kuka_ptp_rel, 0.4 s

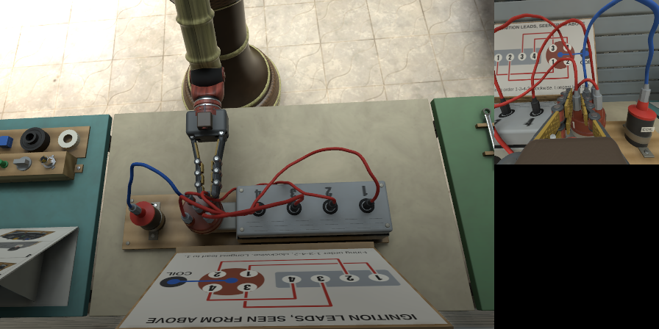R joints 13 41 72 45 4 -64 -1, 820 -197 161, 96 -28 -8, -28 -96 0, 17. Torso joints 437. Camera 1055 -133 882, -34 4 -94, 31 95 -7

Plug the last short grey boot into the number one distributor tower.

PTP_REL {A1 -0.03, A2 -1.32, A3 4.00, A4 -4.12, A5 0.02, A6 1.48, A7 0.09}
GRIP(26.8)
